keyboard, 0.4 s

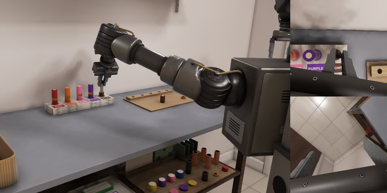R 689 197 1475, 0 100 0, -98 0 -17, 110. L -193 364 1403, -24 87 44, 88 1 47, 15. Base. Camera 460, 1 29 96, 100 -5 0

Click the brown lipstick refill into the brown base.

L> f9 x15
